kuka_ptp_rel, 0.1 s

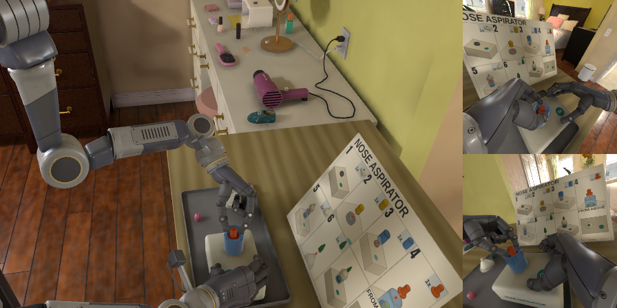R joints 13 -10 -18 72 97 -29 -54, 440 -15 88, 22 79 -57, 97 -14 20, 71, tips 15 4 124, 21 90 125, 4 89 125, -12 90 122, -21 83 110. L joints -46 12 63 76 46 -76 -31, 446 52 132, -25 -67 -70, -94 35 0, 9, tips 15 -30 124, 15 -64 125, 6 -45 64, -10 -43 56, -22 -42 51. Torso joints 745. Base. Camera 311 -559 861, 16 75 -64, 98 -19 1

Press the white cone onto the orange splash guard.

R: GRIP(71.2)
L: PTP_REL {A1 -1.95, A2 -0.09, A3 2.52, A4 1.93, A5 0.09, A6 -1.09, A7 0.96}
L: GRIP(10.1)
L: SET_ring({ring_x 0.3, ring_y 0.6, ring_z 2.1})
